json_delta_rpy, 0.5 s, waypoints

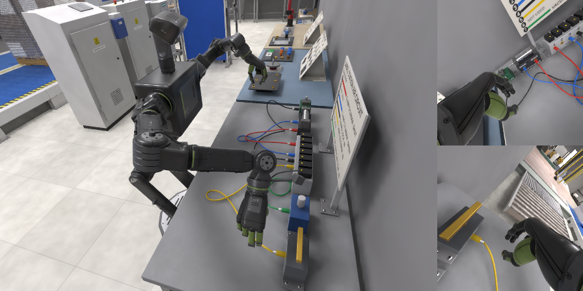R 493 -484 120, 0 0 -100, -2 -100 0, 24, tips 15 27 124, 23 66 125, 7 66 125, -10 40 66, -22 39 60. L 348 309 248, -1 0 -100, -100 -7 1, 24, tips 14 -27 124, 24 -67 125, 6 -67 126, -10 -40 66, -21 -40 59. Base. Camera 542 -861 749, -28 74 -61, 95 30 -8

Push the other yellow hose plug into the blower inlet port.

{"right": {"position": {"x": -63.5, "y": 0.2, "z": 39.8}, "rotation": {"roll": 0.3, "pitch": 0.3, "yaw": 1.2}, "thumb": {"thumb_x": 0.0, "thumb_y": 0.3, "thumb_z": -0.1}, "index": {"index_x": 0.2, "index_y": 0.5, "index_z": 0.5}, "middle": {"middle_x": -0.2, "middle_y": 0.1, "middle_z": 0.3}, "ring": {"ring_x": 0.0, "ring_y": 0.0, "ring_z": 0.1}, "little": {"little_x": 0.2, "little_y": 0.0, "little_z": 0.1}}, "left": {"position": {"x": -0.2, "y": -0.2, "z": 0.1}, "thumb": {"thumb_x": 0.2, "thumb_y": -0.1, "thumb_z": 0.0}, "middle": {"middle_x": -0.3, "middle_y": -0.3, "middle_z": 0.4}, "ring": {"ring_x": -0.1, "ring_y": 0.2, "ring_z": -0.6}, "little": {"little_x": -0.5, "little_y": 0.0, "little_z": -0.7}}}
